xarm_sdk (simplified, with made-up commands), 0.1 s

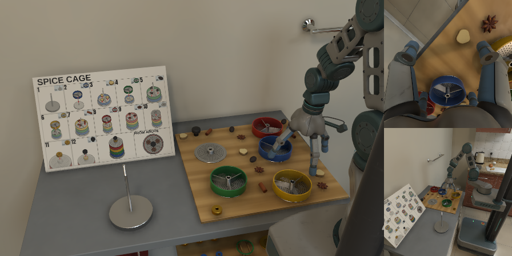R 486 -57 48, 6 6 -100, -2 100 6, 160, tips 0 -94 157, 93 0 157, 0 94 157, -93 0 158. Base. Camera -318 449 744, 81 -16 -56, -20 -98 -1
arm.set_servo_cartesian([486.5, -56.9, 47.8, 176.5, 3.3, -179.0])
arm.set_gripper_position(850)
arm.move_thumb(0.0, -93.5, 157.2)
arm.move_index(92.9, 0.0, 157.4)
arm.move_middle(0.0, 93.8, 157.5)
arm.move_ring(-93.5, 0.0, 157.6)
base.move(0.0, 0.0, 0.0)

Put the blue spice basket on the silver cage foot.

arm.set_servo_cartesian([487.5, -48.7, 79.8, 176.5, 3.2, -187.3])
arm.move_thumb(0.0, -93.6, 157.1)
arm.move_index(93.1, 0.0, 157.2)
arm.move_middle(0.0, 94.1, 157.5)
arm.move_ring(-93.1, 0.0, 157.6)
